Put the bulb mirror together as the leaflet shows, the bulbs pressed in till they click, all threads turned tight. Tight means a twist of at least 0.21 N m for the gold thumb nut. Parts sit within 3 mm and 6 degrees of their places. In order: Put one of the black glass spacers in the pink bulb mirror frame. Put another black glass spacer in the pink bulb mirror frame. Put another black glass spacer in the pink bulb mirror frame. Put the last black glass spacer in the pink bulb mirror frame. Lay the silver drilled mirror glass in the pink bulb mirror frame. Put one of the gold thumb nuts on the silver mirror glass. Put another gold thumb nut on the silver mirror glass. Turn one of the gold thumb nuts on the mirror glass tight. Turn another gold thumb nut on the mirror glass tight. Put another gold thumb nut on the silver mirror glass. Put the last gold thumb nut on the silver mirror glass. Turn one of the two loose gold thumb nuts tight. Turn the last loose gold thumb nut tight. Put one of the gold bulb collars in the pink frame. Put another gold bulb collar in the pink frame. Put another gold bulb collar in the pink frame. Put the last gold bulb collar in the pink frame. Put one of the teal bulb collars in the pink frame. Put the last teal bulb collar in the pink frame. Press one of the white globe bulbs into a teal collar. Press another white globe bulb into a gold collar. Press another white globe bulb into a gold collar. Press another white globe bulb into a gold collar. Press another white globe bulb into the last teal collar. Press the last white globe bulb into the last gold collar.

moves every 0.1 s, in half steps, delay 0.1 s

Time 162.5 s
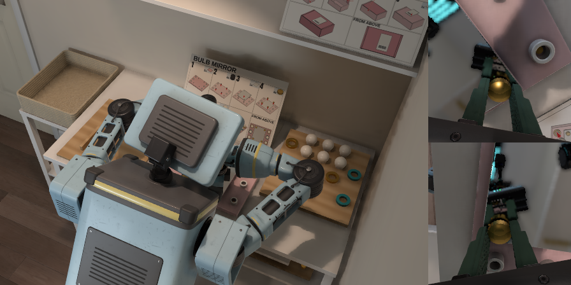C547 R509853517500600500508500600026e579792485 L500855572500600500477500597027e422805565

hold
hold
hold
R500500500500488500500 L500502500500490500500
R500500500500450500500 L500502500500450500500
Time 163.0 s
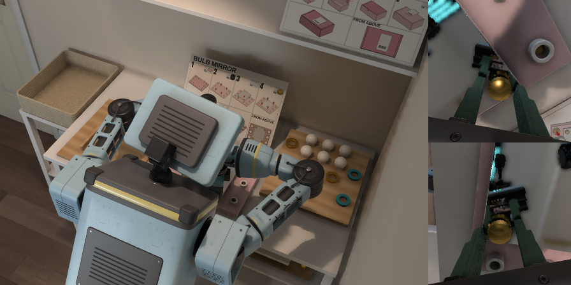C547 R509853517500600500507500600037e579792485 L500854572500600500476500597038e422805565

R500502500500412500500 L500500500500412500500
R500502500498394500500 L500500500500394500500e500498500
R500500500498390500500e498506502 L500500500500390500500
R500500500500388500500 L500500500500386498500
R500500500500388502500 L500500500500386498500
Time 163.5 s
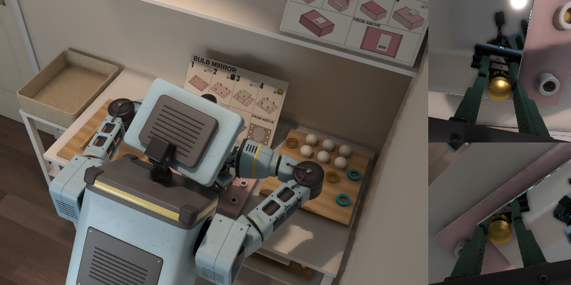C547 R509853517500600499429501570037e579794485 L500854572500600500411500545038e423804565

R500500500498388500500 L498502500498388500500
R500500502500386500500e500504500 L500500500500388500500e498498500
R500500500500388500500 L500500500500388500500
R502500500498388500500 L500498500500386498500
R500500500498388500500 L500500500500386498500e498500500
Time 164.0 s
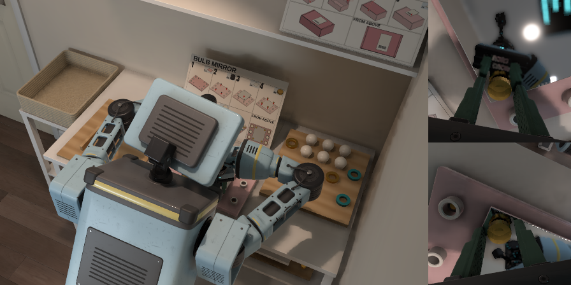C547 R509853517501600500404501473037e579797485 L500854572500600500417500444038e423805565

R500500500500388502500 L500502500500388500500
R500500500500388502500e502502498 L500500500498388500500
R500502500498388500500 L500500498498388498500e498500500
R500500500498388500500 L500498500500386498500
R500500500498388500500 L500500500500388500500
